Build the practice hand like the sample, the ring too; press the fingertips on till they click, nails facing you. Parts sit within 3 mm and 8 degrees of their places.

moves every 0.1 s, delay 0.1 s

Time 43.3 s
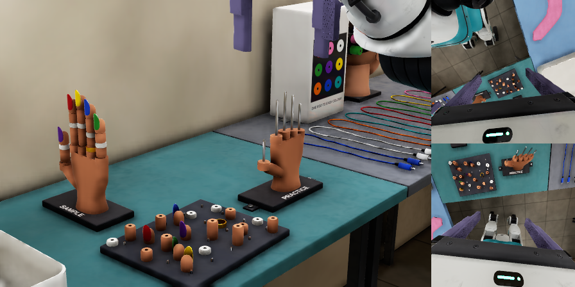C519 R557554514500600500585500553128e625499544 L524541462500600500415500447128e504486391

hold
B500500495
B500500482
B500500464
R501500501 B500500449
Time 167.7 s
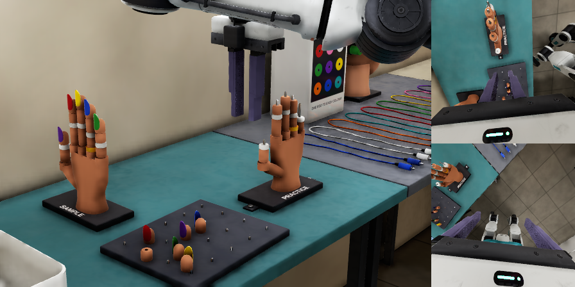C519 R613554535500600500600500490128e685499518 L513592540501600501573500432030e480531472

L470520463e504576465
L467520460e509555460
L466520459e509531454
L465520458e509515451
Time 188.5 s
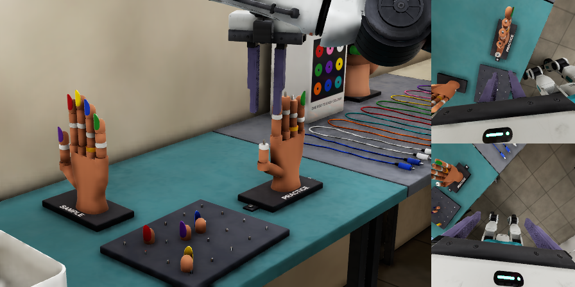C519 R613554535500600500600500490128e685499518 L524588542500600501597500477030e482520479

L475522455499464500500e503584457
L474521455498463501500e510563454
L473521454498464501500e514540450
L473521454498465501500e515523444
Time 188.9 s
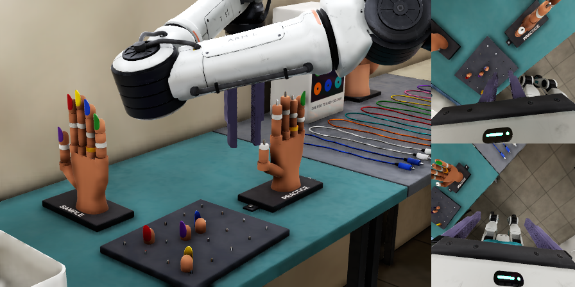C519 R613554535500600500600500490128e685499518 L513597524501600501596499529030e482555459

L473521454498466501500e517511441
L473521454499468501500e523512444
L473521454499471501500e529516448
L474521455499474501500
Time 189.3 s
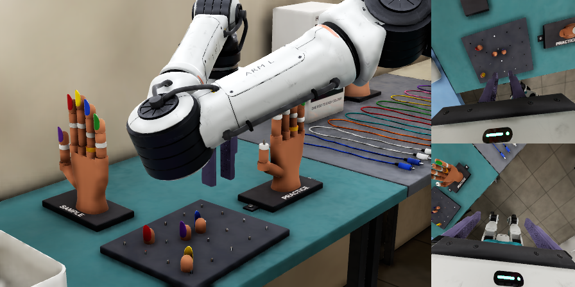C519 R613554535500600500599500490128e685499518 L502607504501600501570499572030e490564434

L477525461499479501500
L481529469499485501500
L489526481499493500500e520509484
L495519492499498500500e512509494
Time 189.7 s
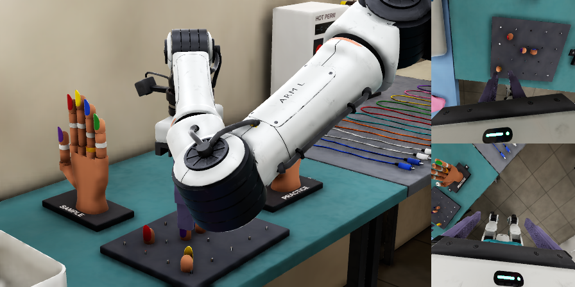C519 R613554535500600500600500490128e685499518 L492617488500600501543499590030e504570416

L498510498
hold
hold
hold
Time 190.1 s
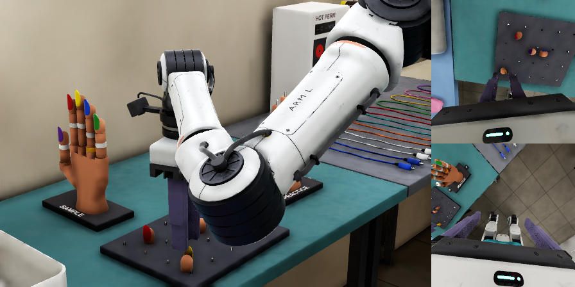C519 R613554535500600500600500490128e685499518 L491623486500600500542500591030e507572414

L500505500
L501511500
L501516500
L500519501
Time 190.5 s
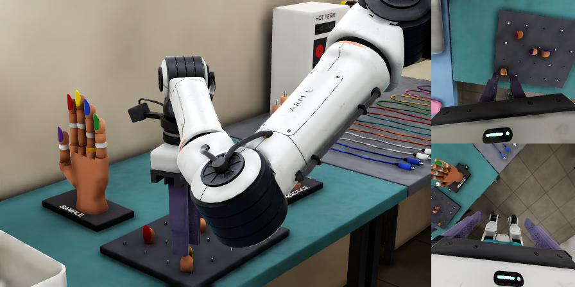C519 R613554535500600500600500490128e685499518 L491626486500600500542500591030e507572414

L500518500
L500513500
L500507500
hold
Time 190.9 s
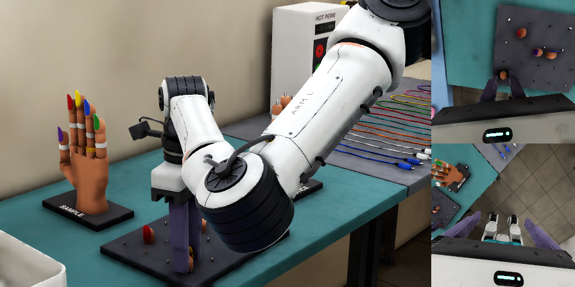C519 R613554535500600500600500490128e685499518 L491632486500600500542500591030e509574413

hold
L500499500500499500470
hold
L500500500500500500500
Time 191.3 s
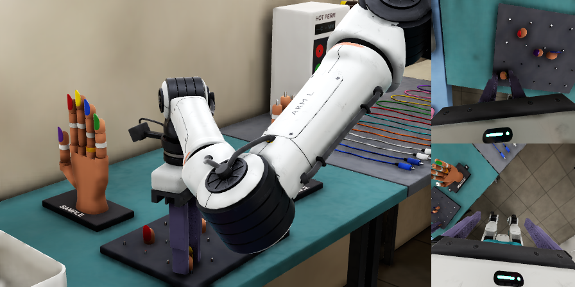C519 R613554535500600500600500490128e685499518 L491632486500600500541500591030e509574413

hold
hold
hold
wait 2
L500493500
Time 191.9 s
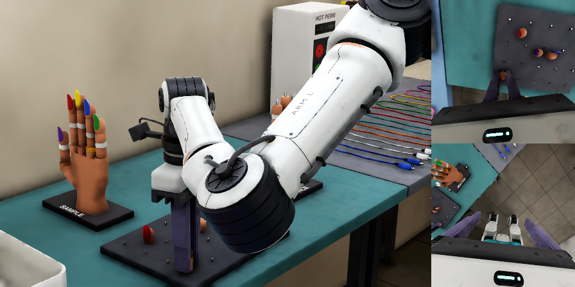C519 R613554535500600500600500490128e685499518 L491632486500600500541500591018e509574413

L501483501
L503471506500501500500
L507462513500503500500
L513462526500510500500
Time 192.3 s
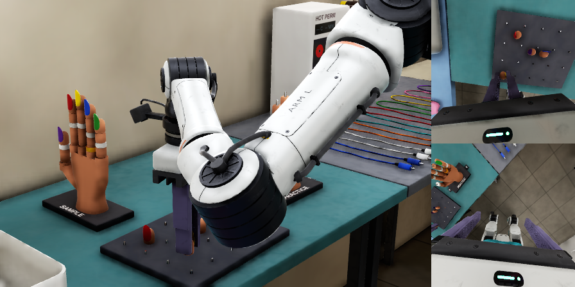C519 R613554535500600500600500490128e685499518 L492623487500600500542500591018e507573415

L519467536500518500500
L522472542499525500500e460476544
L523475544500530499500e461466546
L524477545500533499500e466465549
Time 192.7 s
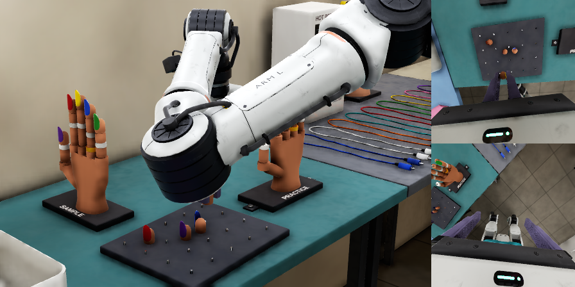C519 R613554535500600500600500490128e685499518 L500609503499600499567501574018e493567430

L524477545501535499500e474466552
L523477544501536499500
L523478543501536499500
L523478543501537499500
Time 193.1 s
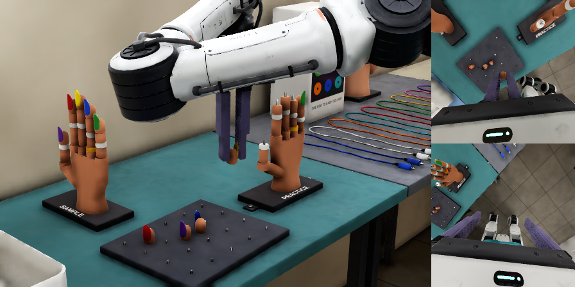C519 R613554535500600500600500490128e685499518 L511599522499600499595501530018e481551453

L522478543501537499500
L522477543501536499500
L523477544501536499500
L523476545501534499500
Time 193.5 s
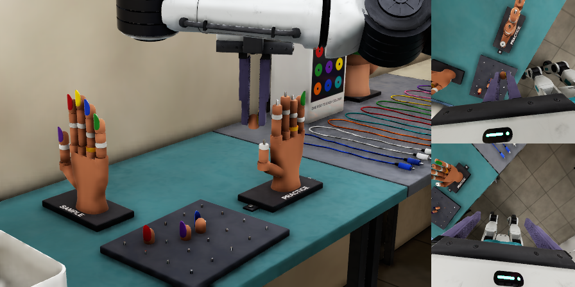C519 R613554535500600500600500490128e685499518 L521589540500600499597500476018e480530474

L523477545501531500500e522463544
L523478546501527500500
L523482544501523499500
L520490538501515499500
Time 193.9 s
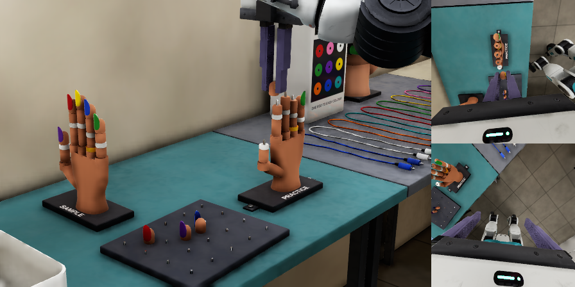C519 R613554535500600500600500490128e685499518 L531579560500600499577500436018e490512494

L515500528501507500500
L508508516e513491513
L502513506e507493505
L499512501e502497500
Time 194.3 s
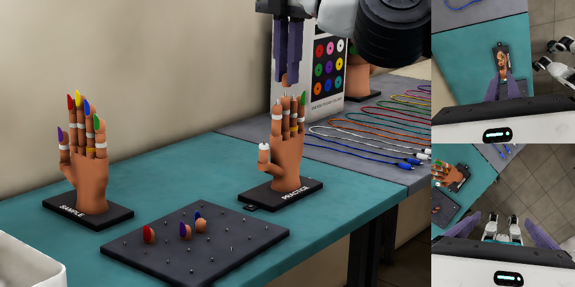C519 R613554535500600500600500490128e685499518 L537580570500600500570500429018e499506505

L499509499
hold
L500503500
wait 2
L500506500
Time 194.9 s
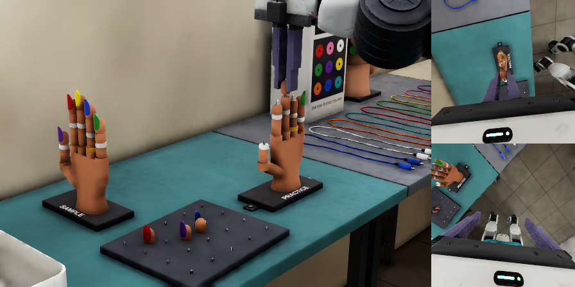C519 R613554535500600500600500490128e685499518 L537583570500600500570500429018e500505505

L500510500
L500514500
L500516500
L500513500
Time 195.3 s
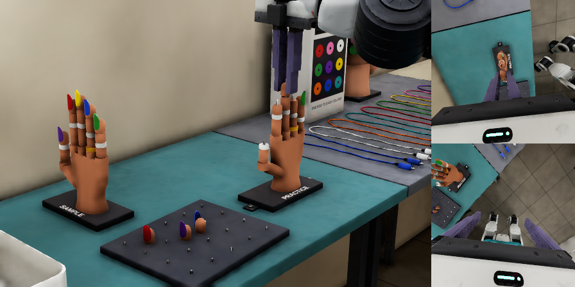C519 R613554535500600500600500490128e685499518 L537585570500600501570501429018e500505505

L500512500e501499501
L500505500e503494500
L500499500
L500498500
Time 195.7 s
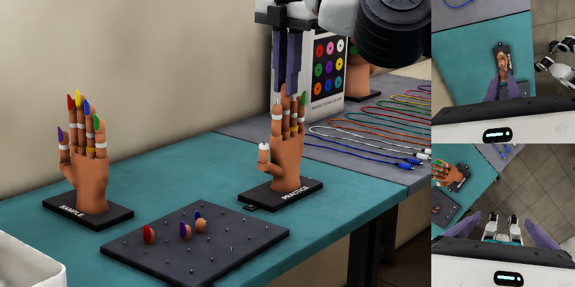C519 R613554535500600500600500490128e685499518 L537585570500600501570501429018e501504505

hold
hold
hold
L500498500500500500512
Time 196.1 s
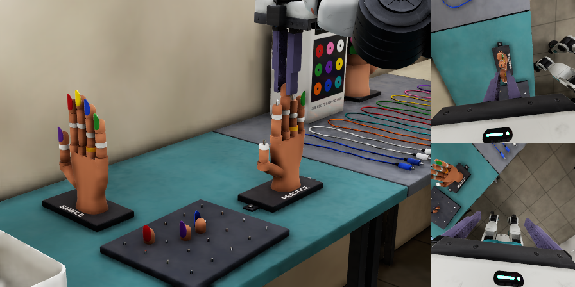C519 R613554535500600500600500490128e685499518 L537585570500600500570500429018e501504505

L500499500
hold
hold
L500500500
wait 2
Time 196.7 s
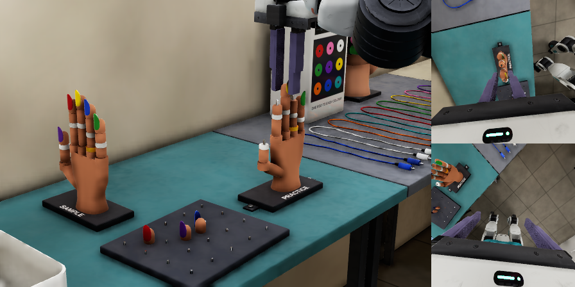C519 R613554535500600500600500490128e685499518 L537584570500600500570500429030e501503505

hold
L500493499
L500484499
L499474499
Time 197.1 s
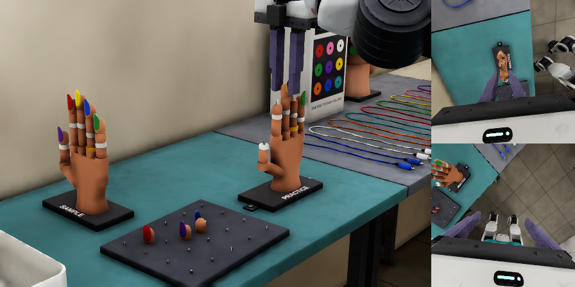C519 R613554535500600500600500490128e685499518 L536584570500600500570500429030e501503505

L496470497
L491480491500502500500
L485495485500504500500
L477509477499507500500
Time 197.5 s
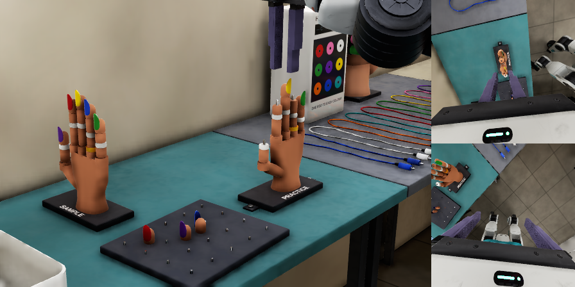C519 R613554535500600500600500490128e685499518 L535573568500600500569500428030e500500501

L470518471499511500500
L467523468500515500500
L466525466500518500500
L465526465499520501500
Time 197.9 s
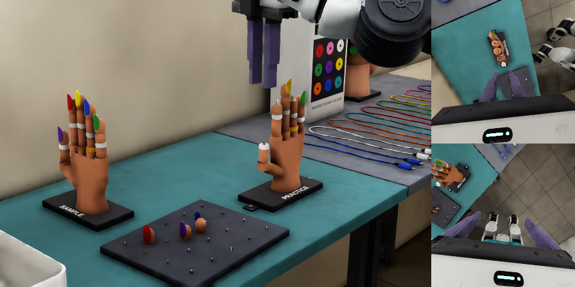C519 R613554535500600500600500490128e685499518 L523579556500600501557500418030e489509489

L466526466499521501500
L466526466499522500500
L465526466499523500500e494567461
L465526466500523501500e502561462
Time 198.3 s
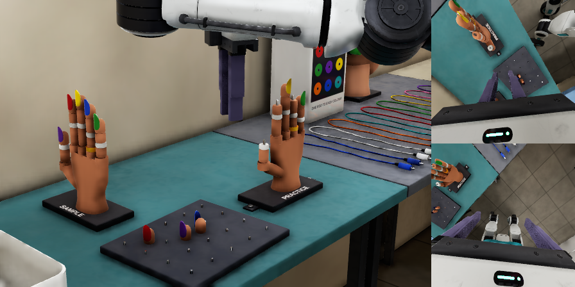C519 R613554535500600500600500490128e685499518 L508591542501600501529500404030e480532472

L465526465499522501500e507548463
L464525465499521501500e508529461
L463525465499520502500e508517460
L464525465499519502500e510516463
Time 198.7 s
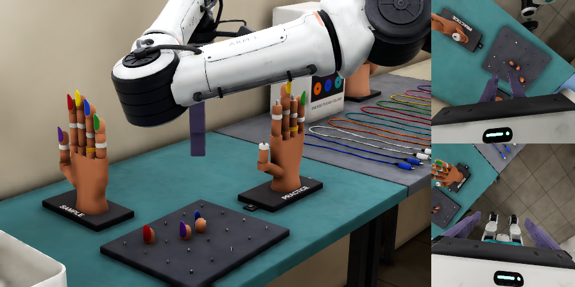C519 R613554535500600500600500490128e685499518 L493602527501600501495501400030e482554455

L466526467499517501500e512516467
L470529471499513501500
L476532476500509501500
L485527486500505501500e509511487
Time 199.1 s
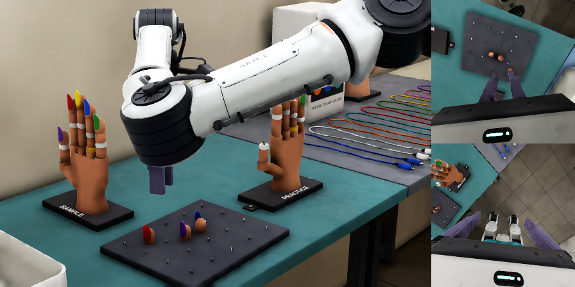C519 R613554535500600500600500490128e685499518 L478614513500600500471500404030e487561440

L493519494e505509496
L498509499
L500503500
hold
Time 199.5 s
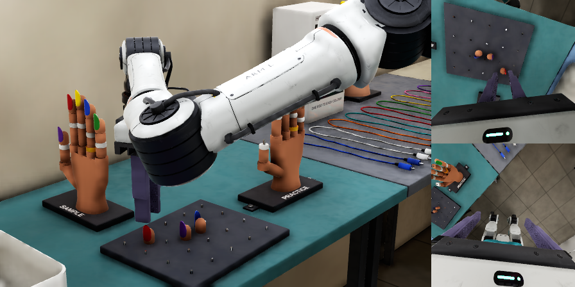C519 R613554535500600500599500490128e685499518 L474622510500600500467500406030e489565436

hold
L500505500
L500511500
L500516500
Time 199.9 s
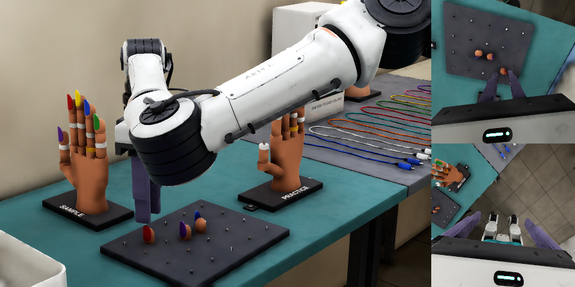C519 R613554535500600500600500490128e685499518 L474623510500600500467500406030e489565436

L500519501
L500517501
L500513500
L500507499
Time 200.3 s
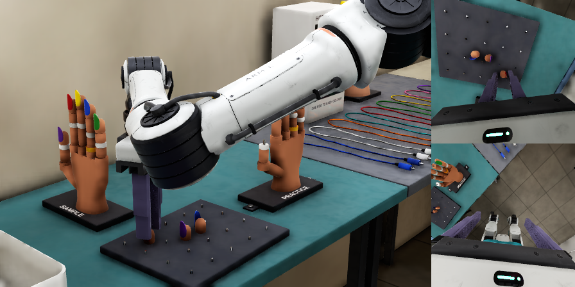C519 R613554535500600500600500490128e685499518 L474631510500600500467500406030e490566436

L500502500
hold
L500500500500500500470
hold
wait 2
